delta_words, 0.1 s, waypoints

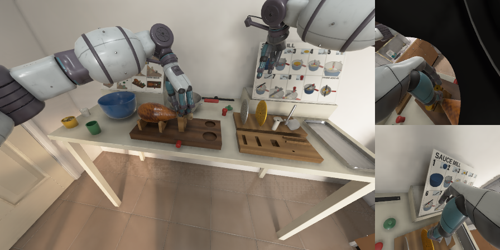R 369 151 623, 1 100 -1, 77 0 64, 59, tips 21 4 153, 21 112 155, 9 54 93. L -31 250 442, 2 100 1, -67 1 74, 16, tips 21 -40 152, 33 -76 154, 9 -77 154. Base. Head 0 36. Camera 392, 0 60 80, 100 0 0

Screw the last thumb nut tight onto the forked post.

R up 1 tipaway 0 close 1t500500500i500500500m500500499 L right 4 away 1 cw 49 tipleft 1 close 14t499491497i499504499m500507497 B500500500 E500500
